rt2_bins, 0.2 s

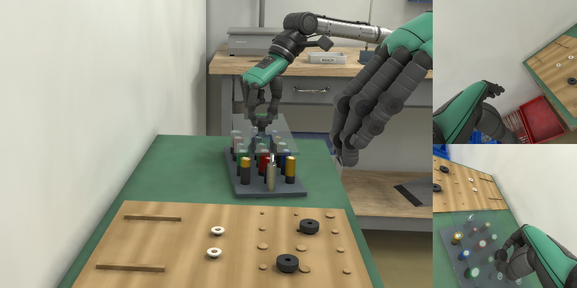R 518 -349 942, 2 -3 -100, 84 55 0, 11, tips 18 28 124, 15 63 125, 7 45 62, -10 43 55, -22 42 51. L 441 295 1094, 0 1 -100, -100 1 0, 96, tips 15 12 123, 21 -106 124, 4 -106 125, -13 -107 122, -28 -104 102. Base. Camera 603 702 1227, 1 -95 -31, -100 -1 1

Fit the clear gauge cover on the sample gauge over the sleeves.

0 128 128 128 128 127 142 255 128 128 128 128 128 128 128 128 128 128 128 128 128 128 128 128 128 128 128 128 128 0 128 128 128 128 128 128 128 128 128 128 128 128 128 128 128 128 128 128
